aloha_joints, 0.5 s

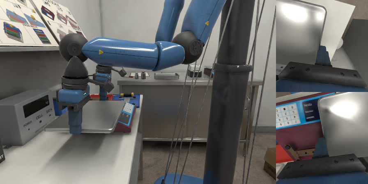R joints -26 13 86 -4 -94 39, 496 -29 139, 10 -3 -99, 23 97 -1, 0. L joints 7 18 79 2 -92 -20, 566 270 142, 10 -2 -99, 22 98 0, 0. Torso joints 831. Base. Camera 463 740 363, -16 -96 -25, -99 17 -1
[0.127, 0.313, 1.384, 0.036, -1.599, -0.348, 0.00, -0.458, 0.230, 1.492, -0.075, -1.646, 0.683, 0.00, 0.831, 0.000, 0.000, 0.000]

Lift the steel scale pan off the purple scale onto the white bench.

[0.337, 0.331, 1.285, 0.086, -1.545, -0.565, 0.00, -0.660, 0.355, 1.258, -0.057, -1.518, 0.885, 0.00, 0.831, 0.000, 0.000, 0.000]
